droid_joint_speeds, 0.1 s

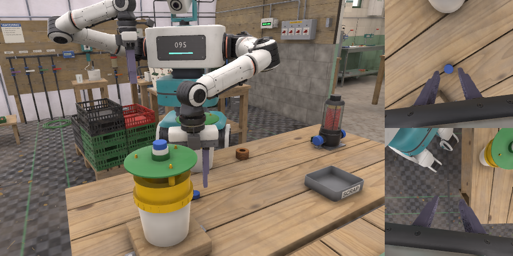R joints 110 43 -76 126 -61 103 -32, 301 -150 303, 0 0 -100, 87 50 0, 54. L joints 88 18 -105 61 -84 76 -123, 578 138 54, -1 0 -100, -26 97 0, 48. Torso joints 356. Base. Camera 1212 280 452, -92 -21 -34, -21 98 -3

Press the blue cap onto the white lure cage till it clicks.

[0.00, 0.00, 0.00, -0.01, 0.00, 0.00, 0.00, 0.58, -0.14, -0.01, -0.04, -0.01, -0.08, -0.14, 0.03, 0.63, -0.001, 0.000, 0.000, 0.00]
